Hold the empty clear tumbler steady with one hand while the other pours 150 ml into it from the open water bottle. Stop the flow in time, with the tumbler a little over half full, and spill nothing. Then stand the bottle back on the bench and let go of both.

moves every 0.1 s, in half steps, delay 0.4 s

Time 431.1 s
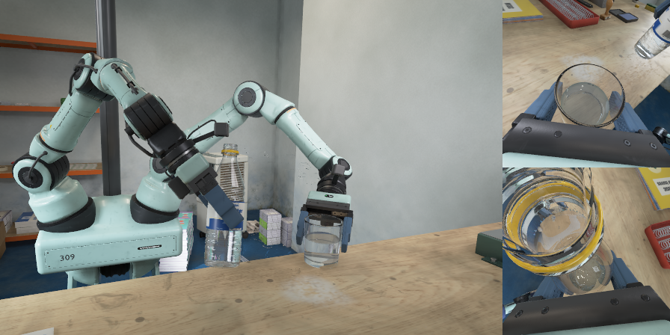C510 R491552398564577502527479406065e410484453 L539569420472551419405498532081e502495494

R476540505
R487526502
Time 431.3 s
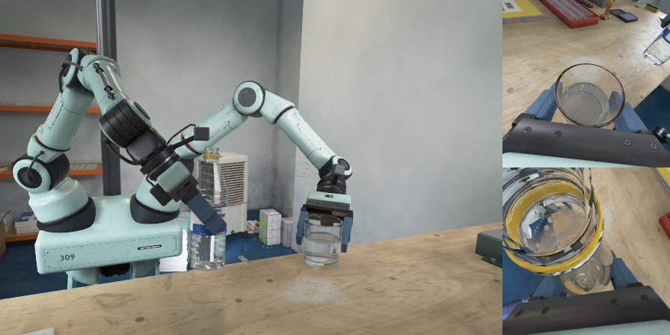C510 R485555400565575512528490405065e406483450 L539569420472551419405498532081e502495494

hold
hold
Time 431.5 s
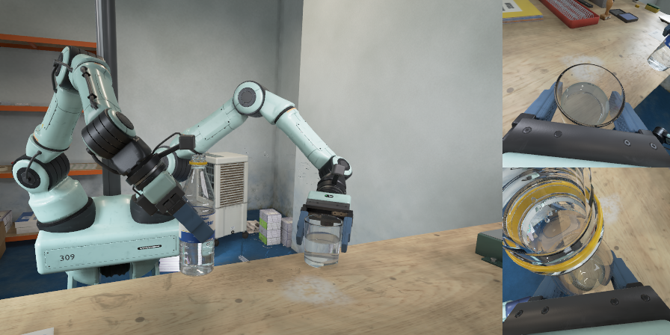C510 R481559401565574517529496404065e405483447 L539569420472551419405498532081e502495494

hold
hold
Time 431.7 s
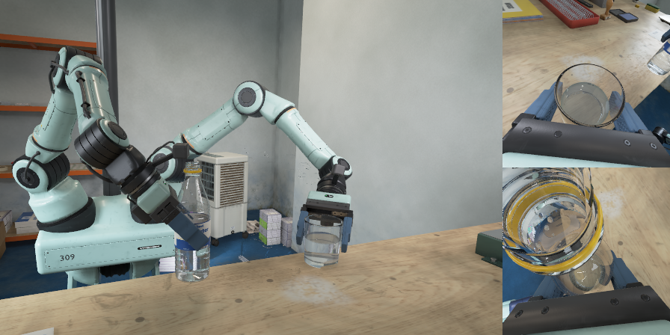C510 R480562401566573518529498404065e405484446 L539569420472551419405498532081e502495494

hold
R500502500502500501529 L500500500500500500514
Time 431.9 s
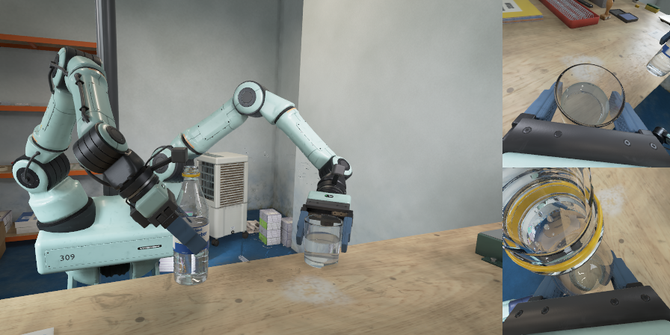C510 R480562401566573518529498404065e405484446 L539569420472551419405498532081e502495494

hold
hold
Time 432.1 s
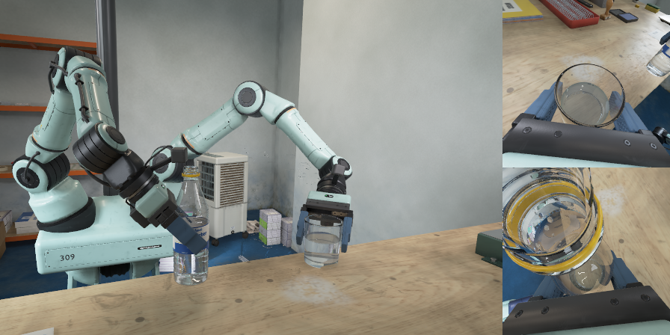C510 R480562401566573518529498404065e405484446 L539569420472551419405498532081e502495494

hold
R495494497 L502496508
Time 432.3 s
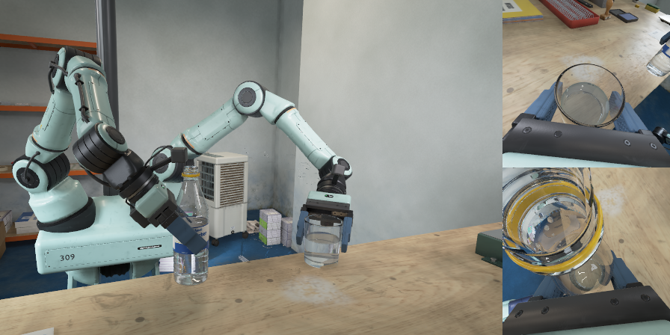C510 R479562401566573518529498404065e405484446 L539569420472551419405498532083e502495494

R485484494 L505488519
R473466492 L511478534
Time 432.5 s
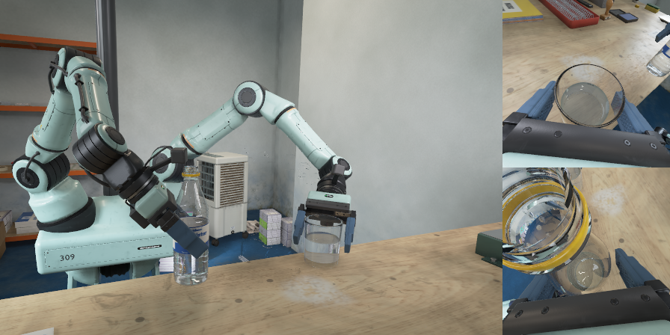C510 R479562401566573518529498404094e405484446 L539569420472551419405498532094e502495494

R460450489 L517466548
R450434488 L520452562
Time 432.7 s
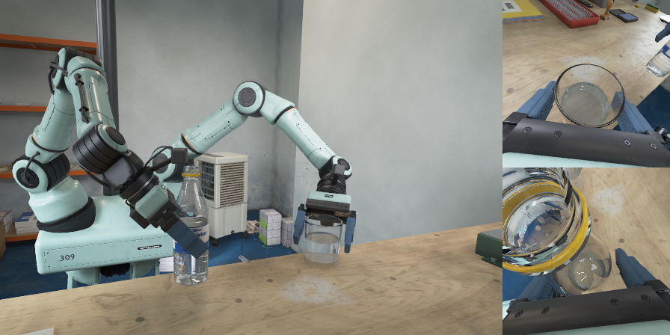C510 R479562401565573518529499404094e405484446 L539569420472551419405498532094e502495494

R442418486 L526440572
R438408484e445464513 L528428577
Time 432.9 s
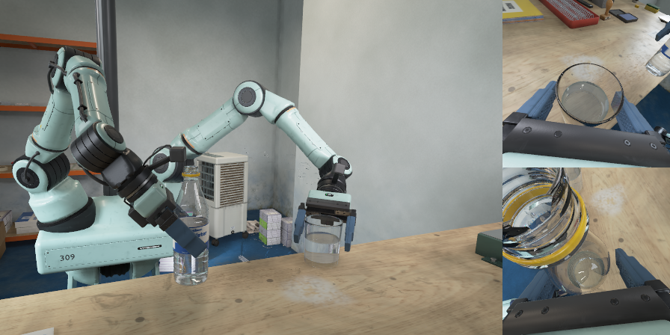C510 R478560400565573518529498404094e404483446 L540568422472551419405498532094e501494495

R439402482e446466515 L526422576
R445406483e451472514 L524422568
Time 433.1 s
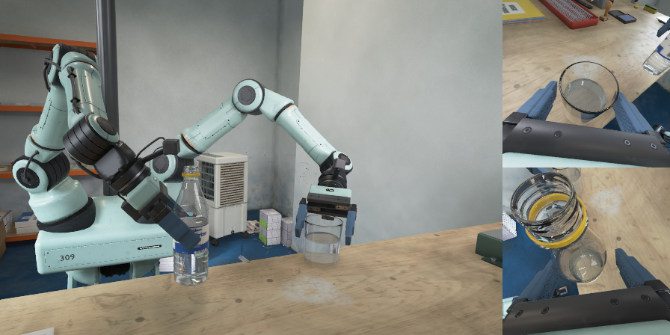C510 R474556400566573518529498404094e400481446 L541565426472551419405498532094e501492497

R455414486e457478511 L518428558
R465426489e466482508 L514438545
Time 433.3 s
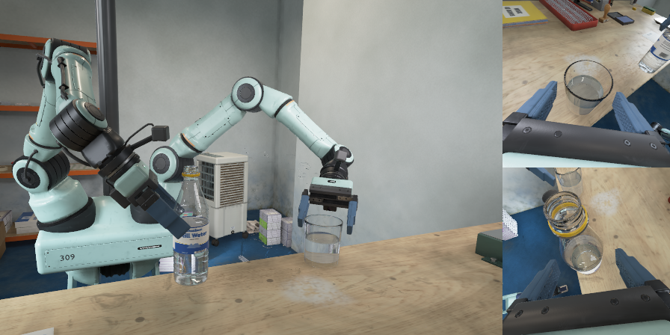C510 R470549398566573518529498404094e396478447 L543560432472551419405498532094e499490499

R474442493 L509450533
R481458496 L508464523
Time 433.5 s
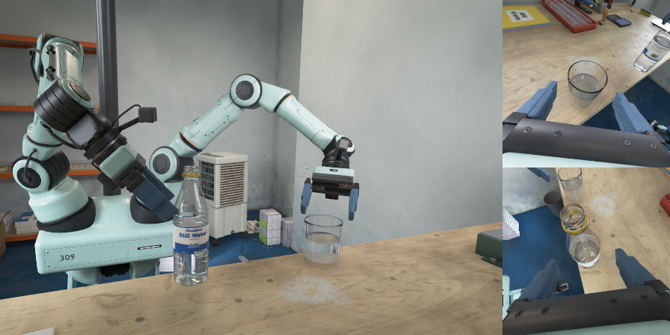C510 R465542397566573518528498404094e392475448 L545554437472551419405499532094e498488501

hold
hold
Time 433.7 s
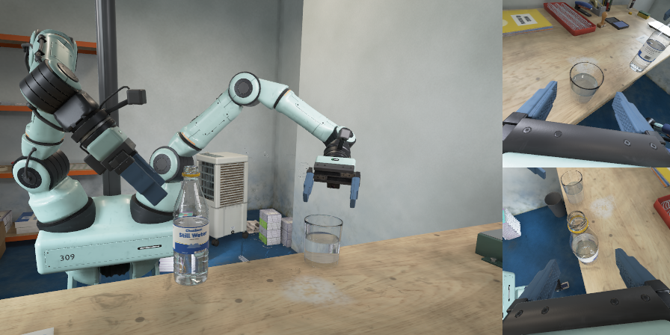C510 R462536396566573518528498404094e389474449 L547549441472551419405498532094e497487503

hold
hold
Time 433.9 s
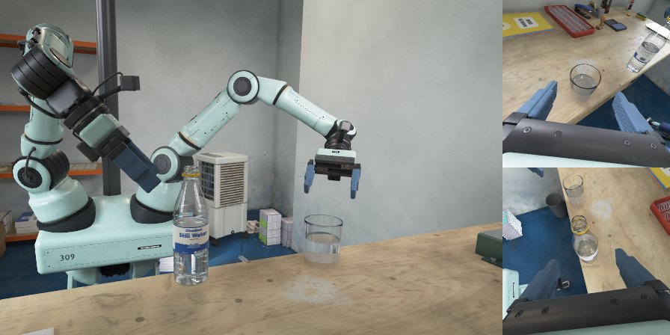C510 R460532396566573518528498404094e387473449 L547545443472551419405498532094e496486504

hold
hold
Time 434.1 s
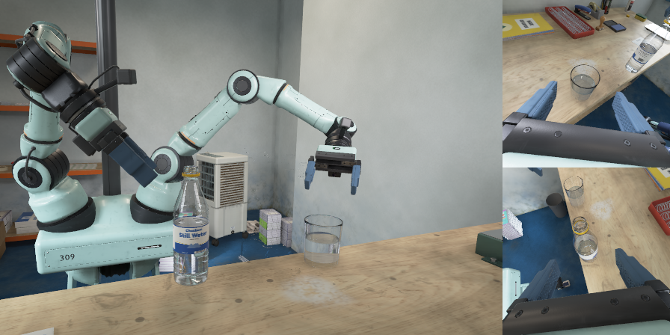C510 R460531396565573518529499404094e387473450 L548544444472551419405498532094e496486504

hold
hold
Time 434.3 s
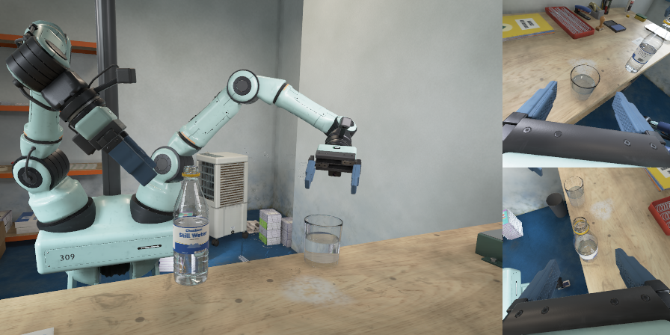C510 R460530396565573518529499404094e387473450 L548544444472551419405498532094e496486504

hold
hold
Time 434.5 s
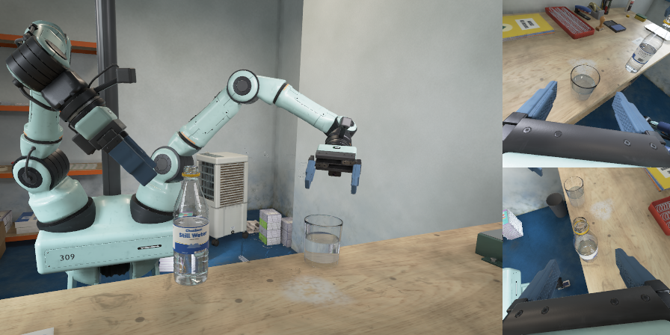C510 R460530396565573518529499404094e387473450 L548544444472551419405498532094e496486504

hold
hold
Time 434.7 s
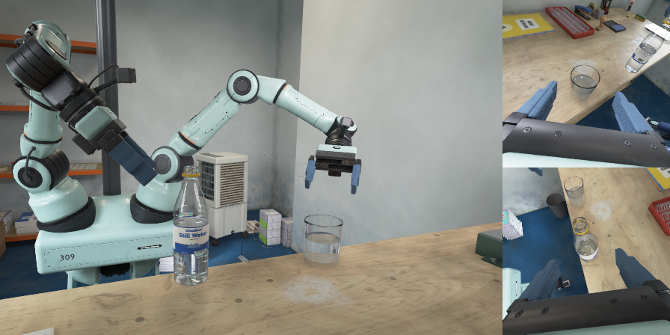C510 R460530396565573518529499404094e387473450 L548544444472551419405498532094e496486504

hold
hold
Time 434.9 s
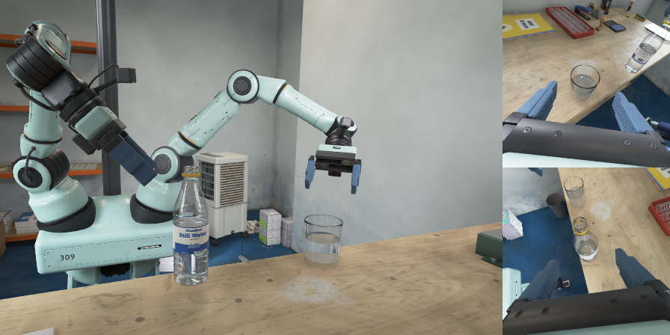C510 R460530396565573518529499404094e387473450 L548544444472551419405498532094e496486504

hold
hold
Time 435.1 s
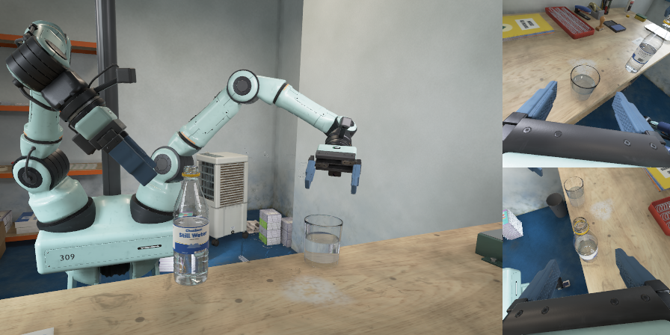C510 R460530396565573518529498404094e387473450 L548544444472551419405498532094e496486504

hold
hold
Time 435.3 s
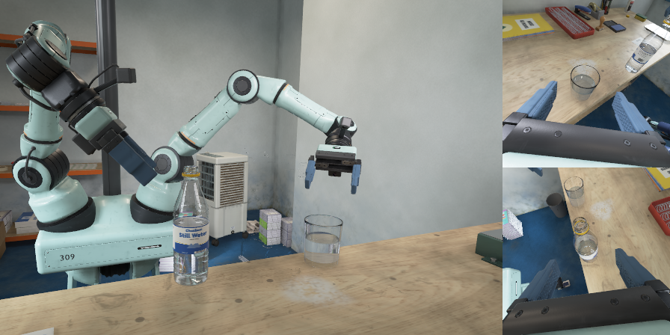C510 R460530396565573518529499404094e387473450 L548544444472551419405498532094e496486504

hold
hold
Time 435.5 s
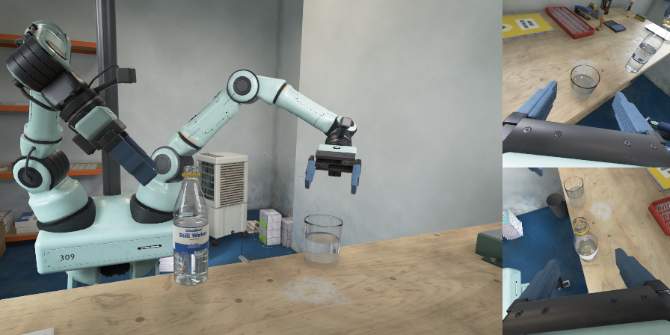C510 R460530396565573518529499404094e387473450 L548544444472551419405498532094e496486504

done
